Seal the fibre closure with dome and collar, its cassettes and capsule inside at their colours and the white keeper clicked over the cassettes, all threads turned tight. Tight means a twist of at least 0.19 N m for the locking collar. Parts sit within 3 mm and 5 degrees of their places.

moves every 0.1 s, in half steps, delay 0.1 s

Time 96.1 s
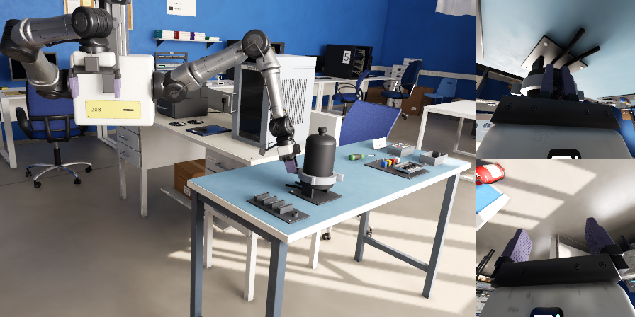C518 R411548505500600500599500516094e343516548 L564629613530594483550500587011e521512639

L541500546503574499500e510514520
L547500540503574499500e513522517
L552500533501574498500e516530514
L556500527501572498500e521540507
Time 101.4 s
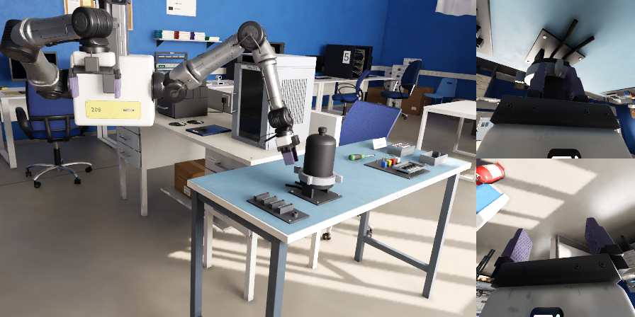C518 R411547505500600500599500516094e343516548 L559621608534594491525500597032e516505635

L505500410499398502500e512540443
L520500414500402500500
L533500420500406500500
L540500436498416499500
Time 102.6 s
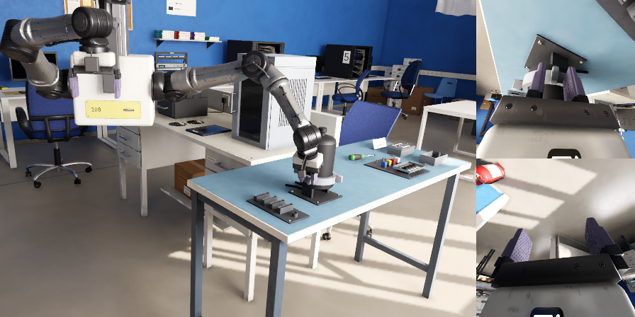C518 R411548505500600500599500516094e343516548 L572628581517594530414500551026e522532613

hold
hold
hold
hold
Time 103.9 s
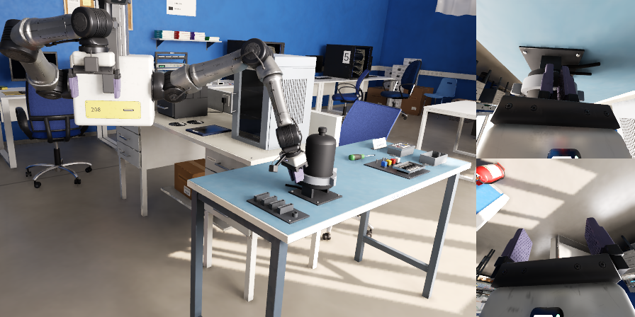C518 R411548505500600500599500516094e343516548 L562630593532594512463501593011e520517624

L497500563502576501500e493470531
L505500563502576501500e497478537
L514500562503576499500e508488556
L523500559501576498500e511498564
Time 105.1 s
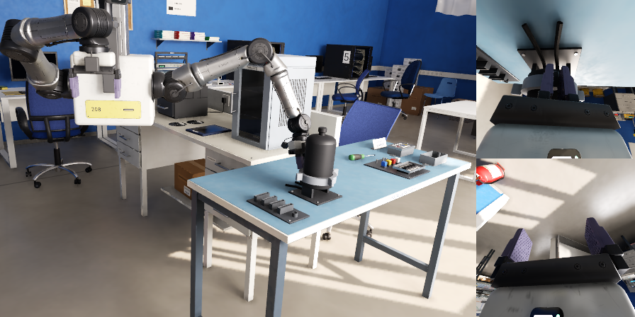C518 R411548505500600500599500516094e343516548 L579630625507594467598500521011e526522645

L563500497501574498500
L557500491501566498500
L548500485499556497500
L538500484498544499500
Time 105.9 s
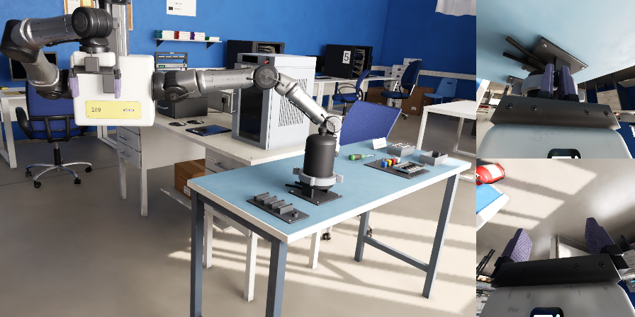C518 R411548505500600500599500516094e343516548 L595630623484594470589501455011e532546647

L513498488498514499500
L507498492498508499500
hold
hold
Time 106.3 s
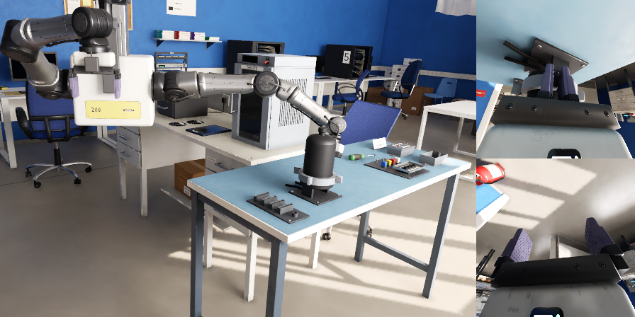C518 R411548505500600500599500516094e343516548 L596630622482594471585500448011e533550647

L503498499500500500500
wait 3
L501498498500500500512
hold
hold
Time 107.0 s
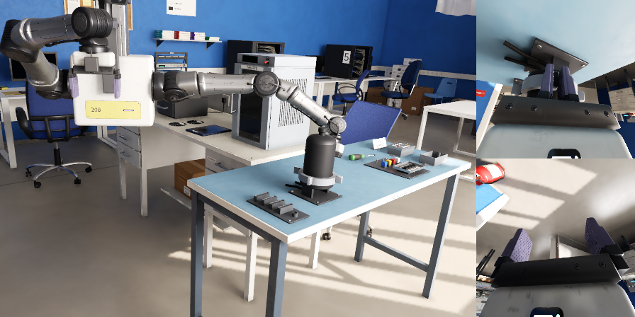C518 R411548505500600500599500516094e343516548 L596630622482594471585500448011e533550647

hold
hold
L504492501
L506482502498502499500
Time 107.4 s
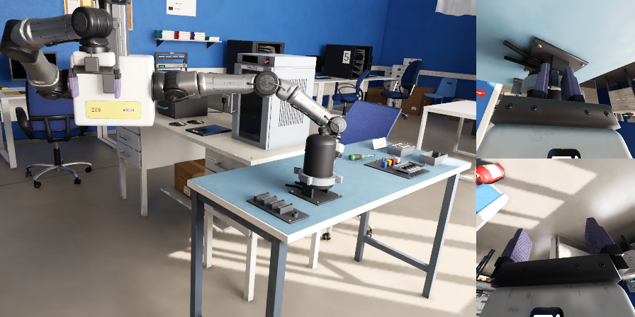C518 R411548505500600500599500516094e343516548 L596629622482594472585501448023e533550647

L511460510
L514442520
L519426530
L523420536
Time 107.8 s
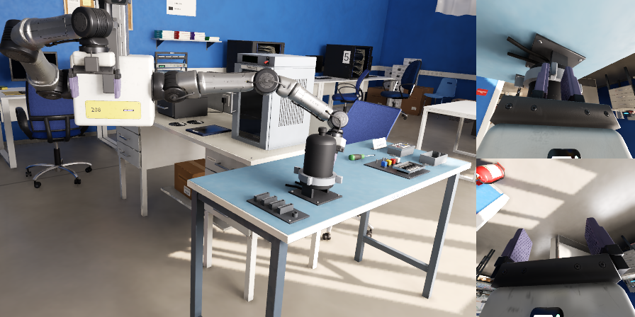C518 R411547505500600500599500516094e343516548 L599621625482594471585500447023e532545649

L523426538
L519440535
L515460524
L509476516
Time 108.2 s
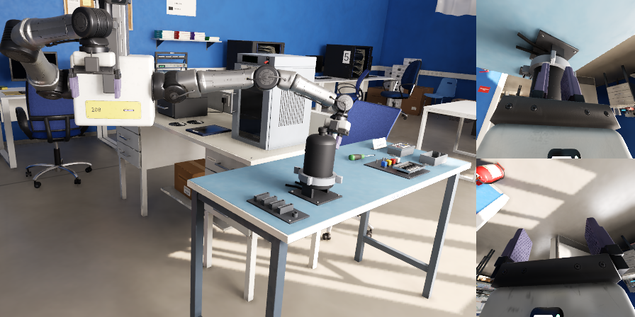C518 R411548505500600500599500516094e343516548 L603606632482594471585500447023e532545650

L504488508
hold
hold
hold
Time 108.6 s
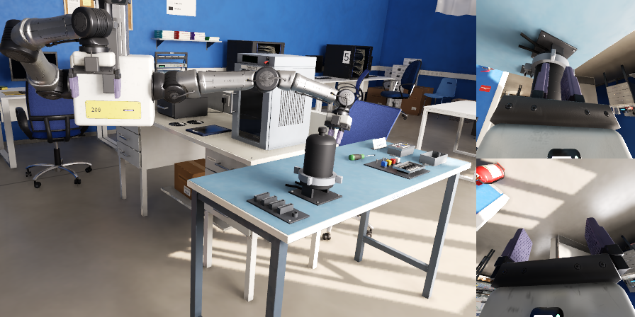C518 R411548505500600500599500516094e343516548 L604604634482594471585500447023e532546651

hold
hold
hold
hold
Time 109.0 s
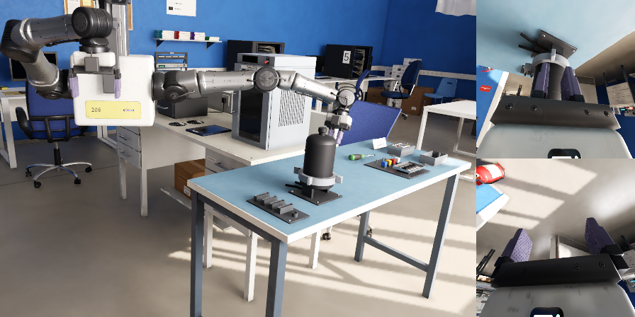C518 R411548505500600500599500516094e343516548 L604604633482594471585500447023e532546651

hold
hold
hold
hold
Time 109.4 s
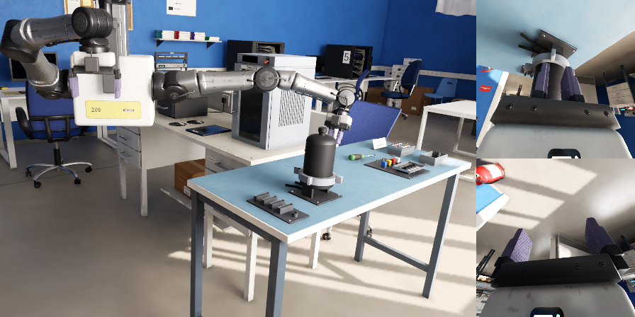C518 R411547505500600500599500516094e343516548 L604604633482594471585500447023e532546651

done
